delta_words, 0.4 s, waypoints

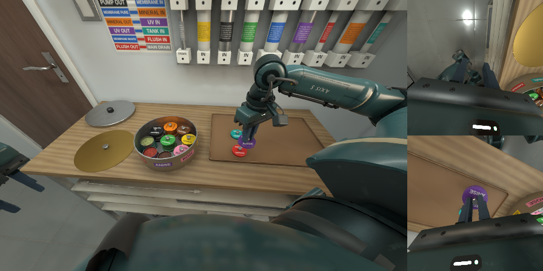R 146 319 318, 0 100 0, -87 0 -50, 14. L -393 304 119, 1 100 0, 32 0 95, 36. Base. Head -26 44. Camera 1253, 0 70 72, 100 0 0

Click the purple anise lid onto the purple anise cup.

R left 149 down 3 near 14 cw 3 close 6 L right 0 tipaway 0 B500500500
